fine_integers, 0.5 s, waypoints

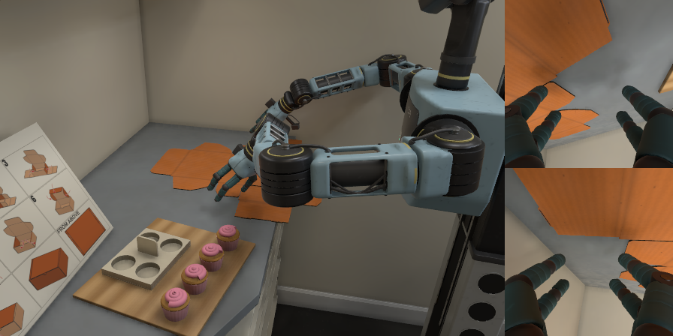R 564 -454 914, 66 -16 -74, 6 99 -15, 63, tips 19 -36 131, 19 43 131, -19 35 131, -19 -34 131. L 542 -2 912, 53 -8 -84, 40 90 17, 89, tips 19 48 132, 19 -57 130, -19 -45 132, -19 45 132. Base. Camera 243 933 1463, 22 -87 -45, -97 -26 3
56439,-45413,91365,19,24106,-2147,6264,1856,-3567,13104,1857,4317,13102,-1857,3497,13149,-1857,-3418,13148,54209,-176,91200,5934,25076,663,8851,1857,4788,13207,1857,-5683,12986,-1857,-4477,13236,-1857,4478,13207,0,0,0

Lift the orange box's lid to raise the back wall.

51480,-42106,92719,-470,27407,-1381,5823,1856,-3712,13096,1857,3772,13111,-1857,3754,13134,-1857,-3667,13135,56425,-310,95335,3813,25663,-3708,9516,1857,5538,13140,1857,-5578,13066,-1857,-5504,13117,-1857,5496,13120,9,7,2
